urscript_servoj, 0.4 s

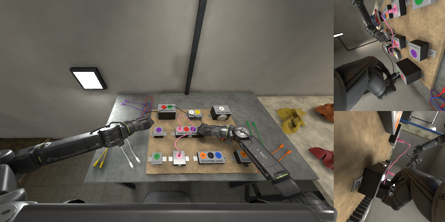R joints 1 43 -16 96 -64 51 24, 480 -194 63, 81 43 -39, -44 90 8, 2, tips 17 29 91, 15 48 92, 5 38 52, -9 36 46, -18 35 42. L joints 41 61 -73 129 2 -25 -15, 472 104 147, 89 -7 -45, 8 100 1, 0, tips 15 -30 90, 15 -48 92, 5 -38 53, -8 -36 47, -18 -35 43. Torso joints 820. Base. Head 0 50. Camera 130 0 620, 64 0 -77, 0 -100 0
servoj([0.0107, 0.7544, -0.2722, 1.6834, -1.1198, 0.8856, 0.4186]) # right
rq_move(250) # right
set_thumb([0.017, 0.029, 0.091]) # right
set_index([0.015, 0.048, 0.092]) # right
set_middle([0.005, 0.038, 0.052]) # right
set_ring([-0.009, 0.036, 0.046]) # right
set_little([-0.018, 0.035, 0.042]) # right
servoj([0.7115, 1.0671, -1.2775, 2.2491, 0.0316, -0.4431, -0.2613]) # left
rq_move(254) # left
set_thumb([0.015, -0.030, 0.090]) # left
set_index([0.015, -0.048, 0.092]) # left
set_middle([0.005, -0.038, 0.053]) # left
set_ring([-0.008, -0.036, 0.047]) # left
set_little([-0.018, -0.035, 0.043]) # left
set_torso([0.820])
set_base([0.000, 0.000, 0.0000])
set_head([0.0010, 0.8734])

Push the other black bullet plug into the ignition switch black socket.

servoj([0.0108, 0.7567, -0.2712, 1.6871, -1.1188, 0.8843, 0.4220]) # right
rq_move(255) # right
set_thumb([0.016, 0.034, 0.088]) # right
set_index([0.016, 0.043, 0.090]) # right
set_middle([0.005, 0.037, 0.053]) # right
set_ring([-0.009, 0.036, 0.047]) # right
set_little([-0.018, 0.034, 0.044]) # right
servoj([0.7089, 1.0668, -1.2766, 2.2484, 0.0288, -0.4424, -0.2604]) # left
rq_move(255) # left
set_thumb([0.016, -0.045, 0.082]) # left
set_index([0.019, -0.032, 0.080]) # left
set_ring([-0.009, -0.036, 0.047]) # left
set_head([-0.0015, 0.8737])
